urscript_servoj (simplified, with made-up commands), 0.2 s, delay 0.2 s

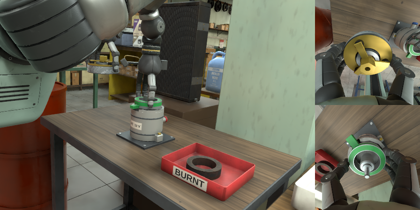R joints 125 12 -117 99 -66 31 122, 508 -30 141, -1 0 -100, 59 81 -1, 84, tips 0 -52 145, 23 43 147, 0 49 147, -23 45 147. L joints 145 29 -129 112 -67 40 -101, 483 178 229, 0 1 -100, 8 -100 -1, 105, tips 0 63 145, 23 -55 147, 0 -60 147, -23 -56 147. Torso joints 607. Base. Camera -112 -590 330, 75 62 -24, 65 -76 7
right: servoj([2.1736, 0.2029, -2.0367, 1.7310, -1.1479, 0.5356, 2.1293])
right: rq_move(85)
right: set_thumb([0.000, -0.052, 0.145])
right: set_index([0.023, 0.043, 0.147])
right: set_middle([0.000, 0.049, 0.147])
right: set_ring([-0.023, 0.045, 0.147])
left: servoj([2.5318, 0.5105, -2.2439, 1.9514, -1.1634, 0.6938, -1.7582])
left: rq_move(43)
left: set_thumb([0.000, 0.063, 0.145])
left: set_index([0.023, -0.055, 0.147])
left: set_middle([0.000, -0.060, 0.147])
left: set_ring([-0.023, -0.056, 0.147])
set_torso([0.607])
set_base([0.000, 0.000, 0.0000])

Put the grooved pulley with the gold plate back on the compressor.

right: servoj([2.1562, 0.2021, -2.0394, 1.7354, -1.1421, 0.5165, 2.1351])
right: rq_move(116)
right: set_thumb([0.000, -0.023, 0.142])
right: set_index([0.023, 0.029, 0.146])
right: set_middle([0.000, 0.030, 0.145])
right: set_ring([-0.023, 0.028, 0.146])
left: servoj([2.5355, 0.5096, -2.2431, 1.9483, -1.1663, 0.6993, -1.7612])
left: rq_move(72)
left: set_thumb([0.000, 0.024, 0.144])
left: set_index([0.023, -0.035, 0.147])
left: set_middle([0.000, -0.036, 0.148])
left: set_ring([-0.023, -0.035, 0.147])
